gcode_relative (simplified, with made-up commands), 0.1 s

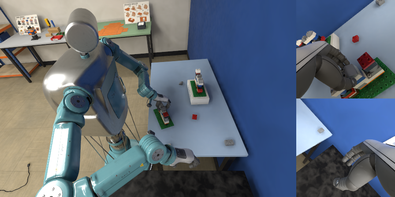R 454 -360 290, 0 0 -100, 99 15 0, 47, tips 15 16 124, 21 78 125, 4 78 125. L 376 85 124, 0 1 -100, -94 -33 0, 36, tips 14 -20 124, 20 -71 125, 3 -72 125. Base. Camera 402 -613 926, -12 70 -70, 99 6 -11

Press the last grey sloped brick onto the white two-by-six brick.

T1 G91 G1 X0.0 Y0.0 Z0.0 A0.0 B0.0 C0.0 S47.5
T2 G91 G1 X0.0 Y0.0 Z0.0 A0.0 B0.0 C0.0 S39.9
T2 M100 (index) 0.6 -1.0 0.0
